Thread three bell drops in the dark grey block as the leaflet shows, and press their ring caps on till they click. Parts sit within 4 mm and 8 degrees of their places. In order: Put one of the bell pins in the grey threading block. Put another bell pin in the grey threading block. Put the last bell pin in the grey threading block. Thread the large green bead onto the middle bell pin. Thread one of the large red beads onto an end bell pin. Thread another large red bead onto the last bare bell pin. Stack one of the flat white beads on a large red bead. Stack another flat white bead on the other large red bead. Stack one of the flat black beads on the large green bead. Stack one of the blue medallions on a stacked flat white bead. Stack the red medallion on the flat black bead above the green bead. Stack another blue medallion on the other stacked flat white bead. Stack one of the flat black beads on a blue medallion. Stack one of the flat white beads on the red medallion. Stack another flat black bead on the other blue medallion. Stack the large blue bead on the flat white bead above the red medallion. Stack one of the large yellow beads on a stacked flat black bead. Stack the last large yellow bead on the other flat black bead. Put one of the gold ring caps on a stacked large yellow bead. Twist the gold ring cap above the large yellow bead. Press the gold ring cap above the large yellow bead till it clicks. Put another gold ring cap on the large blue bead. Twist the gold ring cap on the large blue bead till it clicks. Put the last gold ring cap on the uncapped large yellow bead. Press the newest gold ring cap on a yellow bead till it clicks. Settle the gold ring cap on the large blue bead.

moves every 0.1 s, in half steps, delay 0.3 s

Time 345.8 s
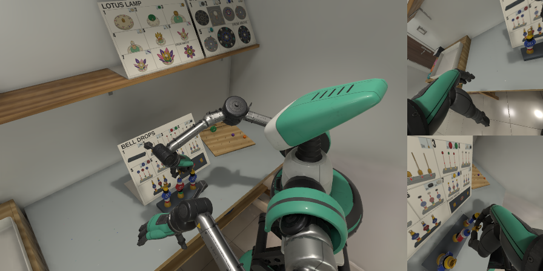C534 R476680442496600505561499580002t518533606i518557608m507545563r489543556l478542551e531614463 L472660353500600500595500469096t515512623i521394624m504394625r487393622l472396602e541625274

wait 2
R500500500500498500500
R500500500500494500500
R500502500501492502500
R500502500501490502500
R500502500501490502500
R498500501501490502500
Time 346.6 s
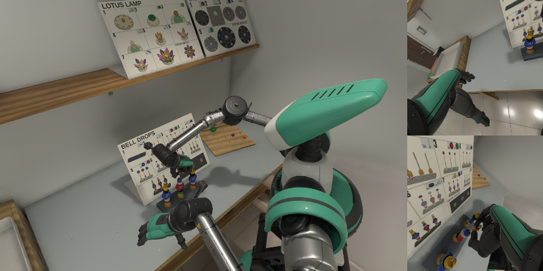C534 R476680442497600504559498581002t518533606i518557608m507545563r489543556l478542551e531613463 L472660353500600500595500469096t515512623i521394624m504394625r487393622l472396602e541625274

R498500501500492500500
R500500500500492500500
R499502498501490502500
R499502498501490502500
